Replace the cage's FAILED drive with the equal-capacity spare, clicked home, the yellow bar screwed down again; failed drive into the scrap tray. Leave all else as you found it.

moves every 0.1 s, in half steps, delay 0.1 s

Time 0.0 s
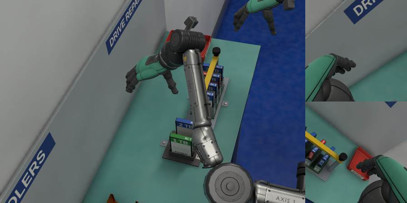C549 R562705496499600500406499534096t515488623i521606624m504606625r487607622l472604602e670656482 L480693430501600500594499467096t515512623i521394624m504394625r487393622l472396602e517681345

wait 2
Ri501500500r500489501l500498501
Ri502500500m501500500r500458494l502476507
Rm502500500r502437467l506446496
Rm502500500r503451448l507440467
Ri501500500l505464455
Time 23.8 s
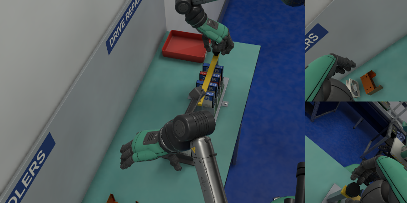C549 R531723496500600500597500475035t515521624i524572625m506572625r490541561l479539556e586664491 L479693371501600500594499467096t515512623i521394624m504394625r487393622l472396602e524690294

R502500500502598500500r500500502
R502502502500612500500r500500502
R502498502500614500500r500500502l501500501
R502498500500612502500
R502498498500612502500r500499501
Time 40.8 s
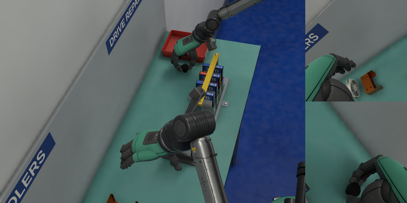C549 R504754509499600500400499499021t515527624i524563625m506564625r490543556l478542551e600665498 L479693371501600500594500467096t515512623i521394624m504394625r487393622l472396602e524689294

R502506502500500498500i500502500m501502500
Rt500499500i500502500m500503500
Rt500498500i500503500m500503500
Rt500494500i500506500m500507500r500498502l500499502
Rt500495500r500497504l500499503
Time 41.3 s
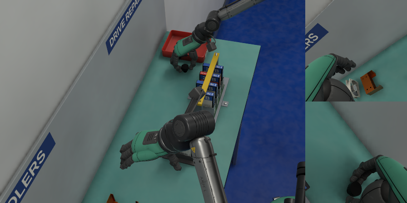C549 R504755510500600500400500499029t515524624i524568625m507569626r490543556l478542551e600665498 L479693371501600500594499467096t515512623i521394624m504394625r487393622l472396602e524690294

Rt500497500i500504500m500503500r500498507l501498505
Rl501499503
Rl501498503
Rr500500502l501499503
Rr500500502
Rr500500502l500500502
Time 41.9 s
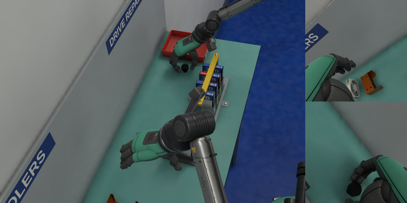C549 R504755510500600500400500499036t515521624i524572625m507572626r490540565l479539559e600665498 L479693371501600500594499467096t515512623i521394624m504394625r487393622l472396602e524690294

hold
R500496500r500500501
R500486500
R500470500
R500452498
R500444498
R500454498
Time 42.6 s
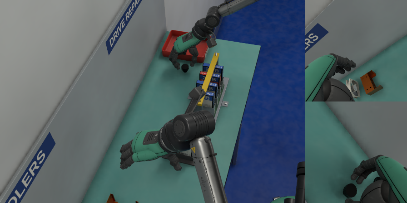C549 R504749510500600500400500499036t515521624i524572625m507572626r490540566l479539559e601662498 L479693371501600500594499467096t515512623i521394624m504394625r487393622l472396602e524690294

R500472500
R500488500
hold
R500498500
hold
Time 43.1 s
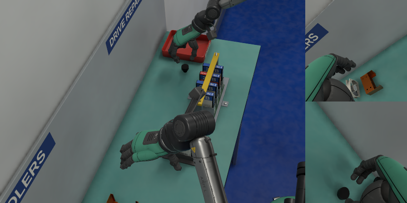C549 R504743510500600500400500499036t515521624i524572625m507572626r490540566l479539559e603659497 L479693371501600500594499467096t515512623i521394624m504394625r487393622l472396602e524690294

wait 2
Rt500498501i499504501m499498499
Rt500489502i498514502m498485490
Rt500478501i495524501m499473471
Rt500473498i494526497m500477460
Rt500478497i494518496m501489464
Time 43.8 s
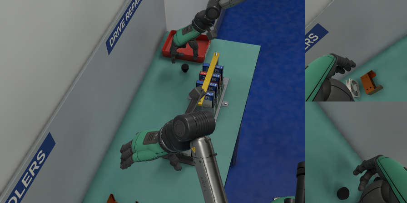C549 R504742510500600500400500499051t515504626i520593627m505549604r490540566l479539559e603659497 L479693371501600500594499467096t515512623i521394624m504394625r487393622l472396602e524690294

Rm501499481
Ri498503499m501500492
Rm500500497
hold
Rt500506502i500498501
R500490500t500512502i500493502
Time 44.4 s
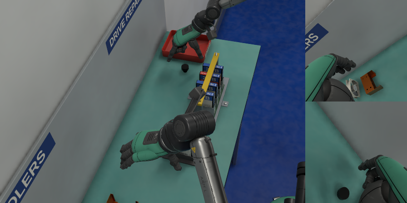C549 R504742510500600500400500499072t515488623i515606624m506544575r490540566l479539559e603659497 L479693371501600500594499467096t515512623i521394624m504394625r487393622l472396602e524690294

R500476500t500515501i500489502
R500450500t500511498i500488500
R502428498t500508494
R503416493500502500500t500508488i500497497e527478497
R507420485500504500500t501510484i500494489
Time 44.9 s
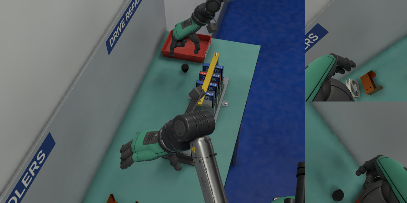C549 R504731509500600500400500499044t515507621i515589625m506544575r490540566l479539559e607655497 L479693371501600500594499467096t515512623i521394624m504394625r487393622l472396602e524689294

R514438468500508500500t501510488i501489483
R522458449500514500500t501512493i501490485
R532480431500520498500i501491493e530452473
R538496418500522498500t501504499i501492498e531460475
R542506410500524500500i500495500e527462475
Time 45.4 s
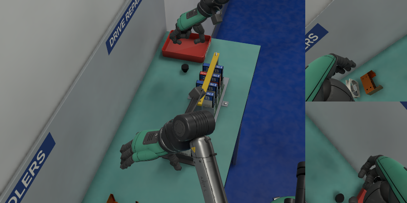C549 R509719499499600501400499509022t517522606i516576608m506544575r490540566l479539559e613646492 L479693371501600500594499467096t515512623i521394624m504394625r487393622l472396602e524689294

R542506408498526500500i500497500e522462472
R539508412498524500500e515470476
R538508420498522500500t499498500e509484485
R528506438500518500500t500502500i501496499m500500499r500500499e507498497
R518504459500512500500t499500500i500499499r499500500e502510509
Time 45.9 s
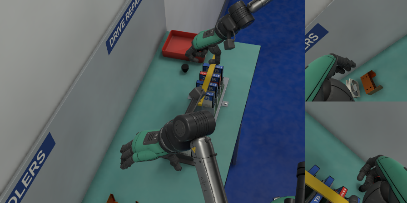C549 R520721475499600501405499531019t517522606i517570608m506544575r490540566l479539559e619637486 L479693371501600500594499467096t515512623i521394624m504394625r487393622l472396602e524690294

R508502479498506500500t500502500i500501500r500500501e500512510
Rr500500501e499504504
Rm500500501
hold
hold
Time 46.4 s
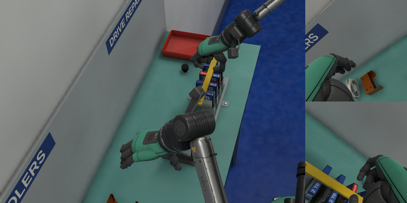C549 R522722471499600500406499535017t517525606i517570608m506544574r490540566l479539559e619639487 L479693371501600500594499467096t515512623i521394624m504394625r487393622l472396602e524690294

R500504500e499506506
R502510500e498514512
R502522502e494524519
R502530502500500498500e491532527
R502536502e488538528
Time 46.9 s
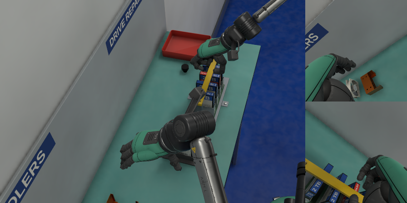C549 R522725471500600500406500535017t517525606i517570608m506544575r490540566l479539559e619641489 L479693371501600500594499467096t515512623i521394624m504394625r487393622l472396602e524690294

R499536504e488530520
R502532502
R500520500t500501500i500498500
R500510500t501505500i501495500
R500506500
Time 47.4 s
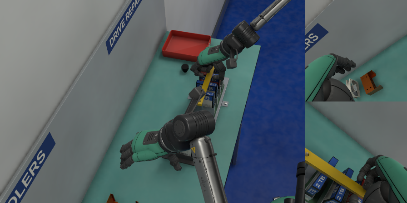C549 R522733472500600500406500535016t517525606i517569608m506544575r490540566l479539559e616647494 L479693371501600500594499467096t515512623i521394624m504394625r487393622l472396602e524690294

Ri500495500
Ri500495500
Rt500501500i500495500
Rt500502500i501495500
Rt500503500i500499500
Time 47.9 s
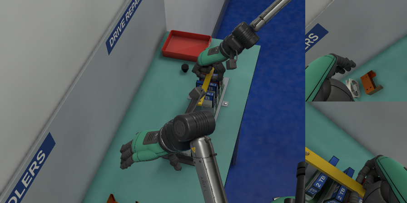C549 R522733472500600500406500535006t518531606i518561608m506544575r490540566l479539559e616648494 L479693371501600500594499467096t515512623i521394624m504394625r487393622l472396602e524690294

Rt500501499i500497498m500500499r500500499
Rt500505497i501494496m500500497r500500497l500501498
Rt501508496i502490495l501500497
Rm500500497r500500497l501501497
R502496500t501510496i502489495m500500497r500500497l501501498
R502494500m500500497r500500497l500500498
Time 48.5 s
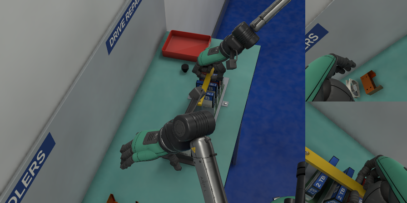C549 R522733472500600500406500535005t518532606i518561608m506544570r490540562l479540556e616648494 L479693371501600500594499467096t515512623i521394624m504394625r487393622l472396602e524690294

R500488500m500500497r500500497l500500498
R500480500m500500497r500500497l500500498
R500474500
R500472498m500500497r500501497l500501498
R500472498
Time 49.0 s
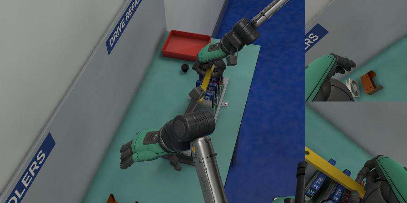C549 R522729472500600500406500535005t518532607i518560608m506544566r490540559l479540553e617647493 L479693371501600500594499467096t515512623i521394624m504394625r487393622l472396602e524690294

R500476500
R500482500m500501498r500501499l500501499
R500488500
R500492500
R500496500r499501499
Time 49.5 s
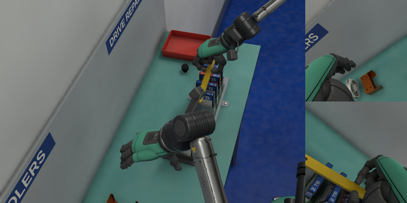C549 R522724472500600500406500535006t518532607i518560608m506545563r490542556l478542551e619646493 L479693371501600500594499467096t515512623i521394624m504394625r487393622l472396602e524690294

hold
hold
R500494500
R500488500
R491486502
R482490507
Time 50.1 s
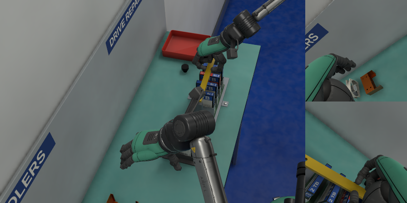C549 R522723472500600500406500535006t518532607i518560608m506545563r490542556l478542551e620646493 L479693371501600500594499467096t515512623i521394624m504394625r487393622l472396602e524690294

R478498508
R478506508
R485514505
R495522503
R500524502
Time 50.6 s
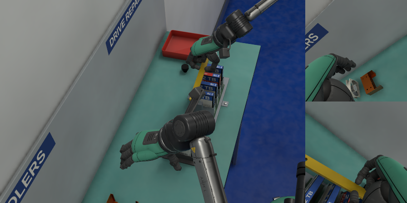C549 R517725474501600500406501535006t518532607i518560608m506545563r490542556l478542551e615646492 L479693371501600500594499467096t515512623i521394624m504394625r487393622l472396602e524690294

R502526500
R500526498
R500524498
R500518500
R500510500t500508496i501492496
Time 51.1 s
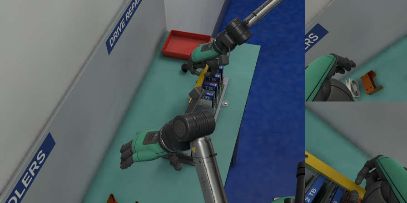C549 R517731474501600500406500535006t518532607i518560608m506545563r490542556l478542551e613647493 L479693371501600500594499467096t515512623i521394624m504394625r487393622l472396602e524690294

R502506500t500503499i500497499
R502504500t500499500i500501500e501508506
Rt500498500e501510506
Rt500497500i500502500
R500502500t500497500i500503500
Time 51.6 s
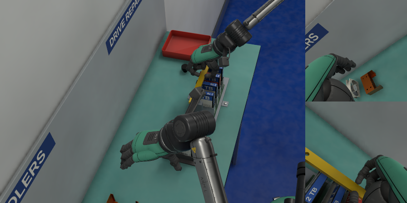C549 R517732474500600500406500535007t518530607i518561608m506545563r490542556l478542551e612648493 L479694371501600500594499467096t515512623i521394624m504394625r487393622l472396602e524690294

Rt499494501i499507500m500500502r500499501l500499501
Rt499495500i499508499m500499506r501497503l500500503
Ri499505499m500498507r500499506l500499504
R500500500500502500500m500499507r500499505l501497504
R500502498500504502500m500500505l501498504
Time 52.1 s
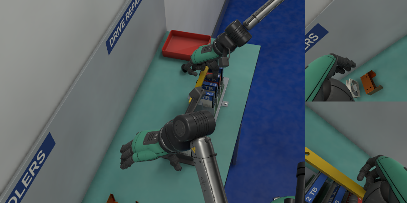C549 R517732474500600500406500535017t517524607i517569607m506543569r490540560l478541555e612648494 L479693371501600500594499467096t515512623i521394624m504394625r487393622l472396602e524690294

R502506498500506502500t500503499i500497500m500501504r500500505l501499504
R502506498t500506499i500495500m500500502
Rt500505500m500500501
R500500500i500495500
Ri500495500
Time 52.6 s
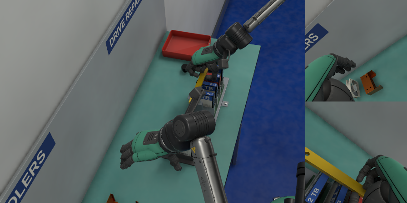C549 R517733473500600500407500538010t517529607i518564608m506543574r490540566l479539559e612648493 L479693371501600500594499467096t515512623i521394624m504394625r487393622l472396602e524690294

Rt500501500i500495500
Rt500503500i500495500
Rt500504500i500500499
Rt500501499i500498499
Rt501504497i501494497m500500498r500500498l500500498
R500500500t501507495i502490495m500500497r500500497
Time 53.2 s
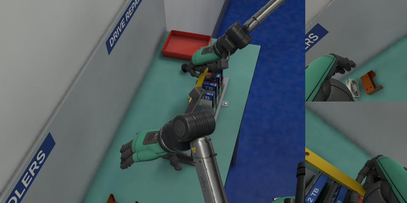C549 R517733473500600500407500538006t517531607i518562608m506543574r490540566l479539559e612648493 L479693371501600500594499467096t515512623i521394624m504394625r487393622l472396602e524690294

Rt501509496i502490495m500500497r500500497l501500497
R500494500t501509497i502489495m500500497r500500497
R500488500m500500497r500500497l501501498
R500476500m500500497r500500497l501501498
R500468500m500500497r500500497l500500498
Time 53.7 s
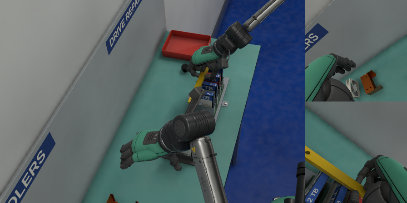C549 R517732473500600500407500538004t518532606i518560608m506544569r490540561l479540555e613648493 L479693371501600500594499467096t515512623i521394624m504394625r487393622l472396602e524690294

R500472498m500500497l500500498
R500480498m500500497r500501497l500500498
hold
Rm500501498l500501499
hold
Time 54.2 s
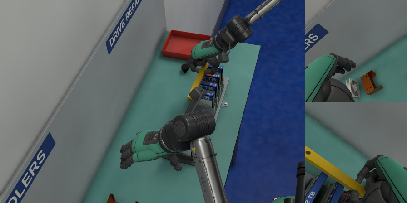C549 R517727473500600500407500538004t518532606i518560609m506544564r490541557l479540552e614647493 L479693371501600500594499467096t515512623i521394624m504394625r487393622l472396602e524690294

Ri502489493m500501498r500501499l500501499
R500498500
R487498502
R469496502t500508496r499501499e473508501
R440496503e451518501
R418496502e433532501
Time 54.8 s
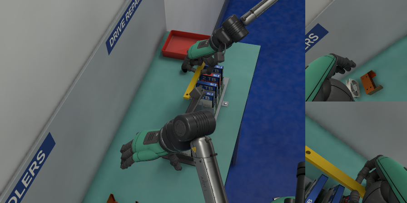C549 R513727474500600500407500538005t518532606i518560608m506545562r490542556l478541551e611647493 L479693371501600500594499467096t515512623i521394624m504394625r487393622l472396602e524690294

R404498504e423544499
R403500506e425548496
R418518504e433542489
R436538502499498504500e445534487
R461562501501496504500
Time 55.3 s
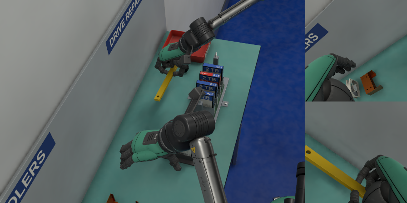C549 R490729475501600500407501537005t518533606i518560608m506545562r490542556l478541551e593657492 L479694371501600500594499467096t515512623i521394624m504394625r487393622l472396602e524690294

R481582502501494506500
R496598501499494506500
R500602500499494506500
R502592500
R502572500
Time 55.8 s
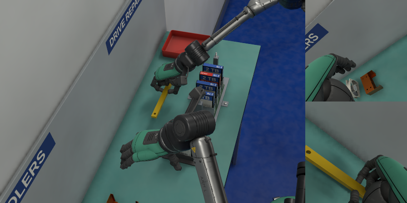C549 R486752475497600499406497533005t518533606i518560608m506545562r490542556l478541551e584666491 L479693371501600500594499467096t515512623i521394624m504394625r487393622l472396602e524689294

R502544500500498502500
R502524500t500506498i502491495
R502510500t500502499i501497498
R500504500t500499500i500501500
Rt500499500
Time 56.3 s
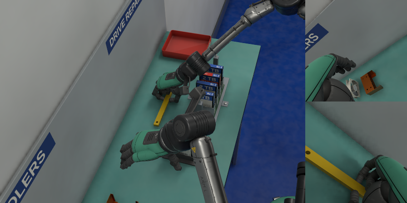C549 R486761475496600499405496532006t518532606i518561608m506545562r490542556l478541551e582672490 L479693371501600500594499467096t515512623i521394624m504394625r487393622l472396602e524689294

Rt500498500i499502500
Rt500497500i499503500
Rt500494500i499507500m500499502r500499501l500499501
Rt499490501i499511500m500499506r501497503l501498503
Rt498489501i498510500m500499508r500499506l501498505
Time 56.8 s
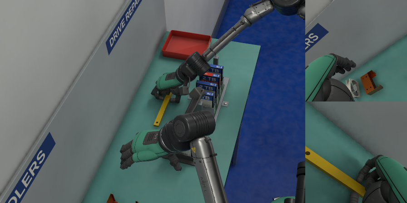C549 R485761475496600499405496532012t518527606i517566608m506544564r490541557l478541552e581672490 L479693371501600500594499467096t515512623i521394624m504394625r487393622l472396602e524689294

Ri499507500m500499507r500499505
R502500500t499494500i500501500m500500505
R502488500t499498500m500500504r500500505l500500504
R502470500t500502500i500497499m500500502r500500502l500500502
R500442500t501500506i499501506m500500501r500500502l500500502
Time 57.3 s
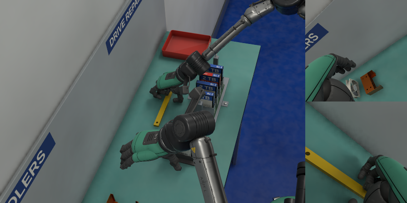C549 R486760475496600499405497532025t516518606i517573608m506543574r490540565l479539558e582671490 L479694371501600500594499467096t515512623i521394624m504394625r487393622l472396602e524690294

R500420500t501491515i498513516r500500501
R500404500t500480516i499519516
R500398498500500500500i500518509
R500398498e528468503
R506402501t499496501e529474506
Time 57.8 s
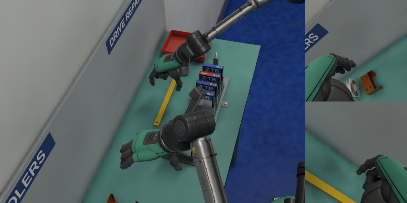C549 R486735475495600499405496532054t516500624i515595626m506543574r490540566l478539559e589661491 L479693371501600500594499467096t515512623i521394624m504394625r487393622l472396602e524689294

R520418502
R538434501500502498500
R561458502
R581478501501502496500
R595494504
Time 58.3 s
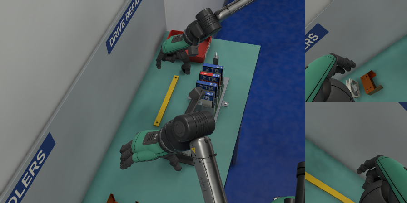C549 R498720475497600500406497533056t515498625i515596626m506543574r490540566l478539559e602656495 L479693371501600500594499467096t515512623i521394624m504394625r487393622l472396602e524690294

R599500503501502496500
R597504503499502496500
R589504501499502496500
R567504501501502496500
R542502502501502496500
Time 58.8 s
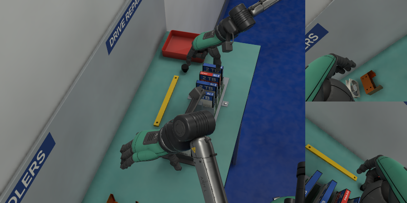C549 R521720476498600500406499535056t515498625i515596626m506543574r490540566l478539559e623662502 L479693371501600500594499467096t515512623i521394624m504394625r487393622l472396602e524690294

R520502502
hold
hold
hold
R500506500
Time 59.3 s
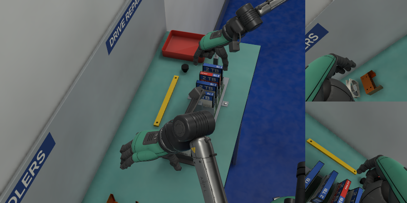C549 R524721476500600500406500535056t515498625i515596626m506543574r490540566l478539559e625663503 L479693371501600500594499467096t515512623i521394624m504394625r487393622l472396602e524690294

R500516500
R500530500e495514505
R500542500
R500548500
R500546500
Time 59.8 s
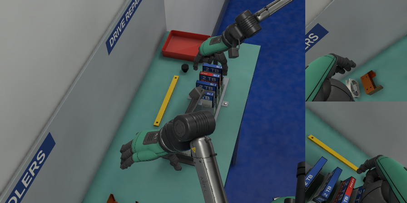C549 R524729476500600500406500535056t515498625i515596626m506543574r490540566l478539559e623665503 L479693371501600500594499467096t515512623i521394624m504394625r487393622l472396602e524690294

R500536500
R500526500t500502500i500498500
R502514500t500504500i500496500
R502506500t500504500
R500500500t500504499i500496499
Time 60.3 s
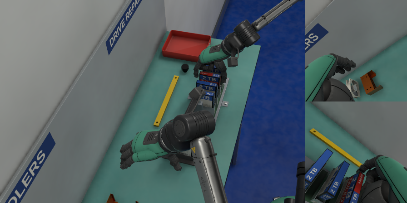C549 R524735476500600500406500535051t516501625i515592626m506543574r490540566l478539559e622666504 L479693371501600500594499467096t515512623i521394624m504394625r487393622l472396602e524689294

Rt499504496i500496497
Rt499505493i500495493
Rt500504493i500496492
Rt501504502i500497502
Rt501508506i501491505m500500498r500501498l501501498
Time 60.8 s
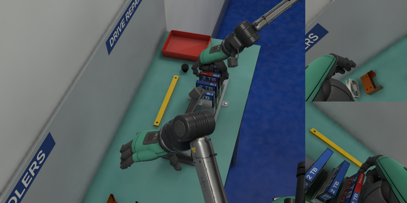C549 R524735476500600500406500535045t515506619i515588620m506543574r490540566l478539559e622667504 L479693371501600500594499467096t515512623i521394624m504394625r487393622l472396602e524690294

Rt501515505i501485504m500500497r500500497
Rt500517501i501484500m500500497r500500497l501501497
Rt501521499i501480498m500500497r500500497
R500500500t502533495i503468494m500500497r500500497l500500498
R500496500t503539492i504463492m500500497r500500497l500500498
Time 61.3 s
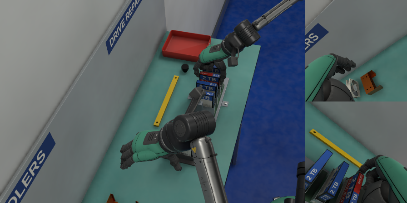C549 R524735476500600500406500535042t515507624i515586624m506543570r490540562l479540556e622666504 L479693371501600500594499467096t515512623i521394624m504394625r487393622l472396602e524689294

R500488500m500500497r500500497l500500498
R500480500i504462491m500500497l500501498
R500470500m500500497r500501498l500501498
R500466500m500500497r500501498l500501498
R500480500
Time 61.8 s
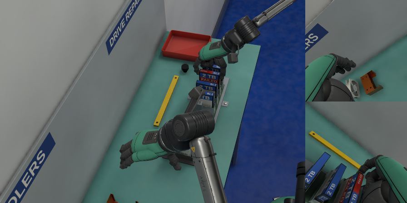C549 R524730476500600500406500535042t515508624i515586624m506543564r490541558l478541552e623665503 L479693371501600500594499467096t515512623i521394624m504394625r487393622l472396602e524689294

R500488500m500501499r500501499l500501499
hold
R500496500
Rm500501499r499501499
hold
R500496500t503535493i504466493
R500492500t502529495i503471495
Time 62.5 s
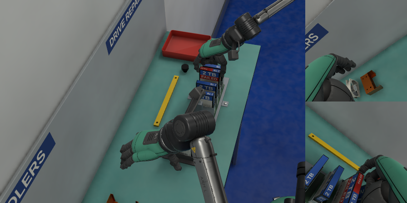C549 R524729476500600500406500535042t515508624i515586624m506545563r490542556l478542551e623665503 L479693371501600500594499467096t515512623i521394624m504394625r487393622l472396602e524689294

R500486500t501525497i502475497
R500474500t501522498i501478498
R500460500t501520498i501480498
R500434500t501518498i501482498r500501500
R500412500t501517499i501483499
